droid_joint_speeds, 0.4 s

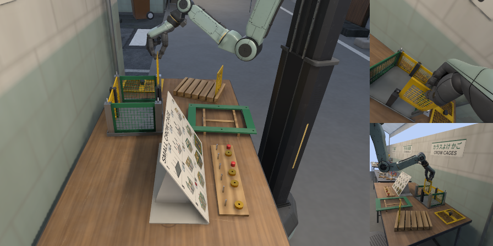R joints 44 7 113 21 -85 -28, 503 -288 304, 6 -1 -100, 98 -20 6, 0, tips 20 44 148, 30 63 150, 8 63 149, -13 51 67. Torso joints 835. Base. Camera 722 952 737, -24 -80 -55, -96 27 3

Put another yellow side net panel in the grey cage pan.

[0.00, -0.12, -0.33, 0.03, 0.42, -0.17, 1.00, 0.000, 0.000, 0.000, 0.000, 0.000, 0.000, 0.000, 0.000, 0.000, 0.000, 0.000, 0.000, 0.000, 0.000, 0.000, 0.000]
